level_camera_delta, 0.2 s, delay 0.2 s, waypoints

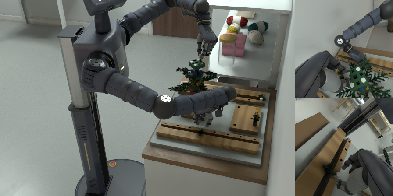R 203 1023 1273, 5 99 14, -94 0 34, 16, tips 15 25 124, 15 69 125, 6 43 74, -10 40 66, -21 39 59. L 211 756 1453, -23 97 -12, -45 0 90, 2, tips 15 -35 124, 16 -58 126, 7 -45 62, -10 -43 56, -22 -42 50. Base. Camera 1100, -3 56 83, 100 5 0

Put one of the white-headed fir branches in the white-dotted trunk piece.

R500500500500500500501t500500500i500499500m500500500r500501499l500500499 L500506500500500500498t501488497i502512496m500500500r500500500l501501500 B500500500
